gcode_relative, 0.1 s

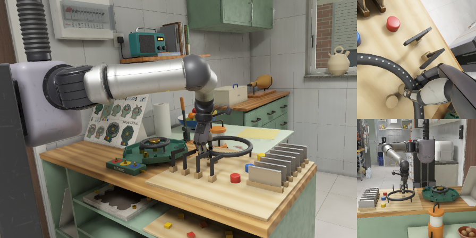R 497 -235 63, 42 5 -91, -90 -9 -42, 13, tips 18 32 105, 17 61 108, 3 56 108, -8 34 56. Base. Camera -287 -789 390, 74 65 -20, 65 -76 -8

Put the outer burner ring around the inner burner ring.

G91 G1 X-1.1 Y3.2 Z9.2 A0.1 B0.0 C0.3 S0.2
